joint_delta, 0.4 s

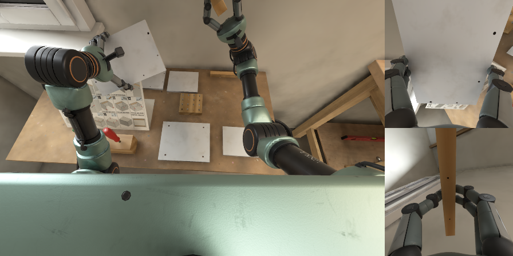R joints 35 -6 63 139 -80 -79, 604 -51 519, 3 58 82, 14 -81 57, 17, tips 0 -18 145, 12 16 146, -12 16 146. L joints 14 7 141 7 -105 27, 519 246 368, 75 -2 -66, -62 -37 -70, 126, tips 0 82 142, 12 -80 143, -12 -80 143. Torso joints 765. Base. Camera 115 2 744, 42 0 -91, 1 -100 0

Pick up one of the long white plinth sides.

R482509526487517518485t500533482i500471485m500471485 L500500501500499500500t500456509i500536509m500535509 B500500500
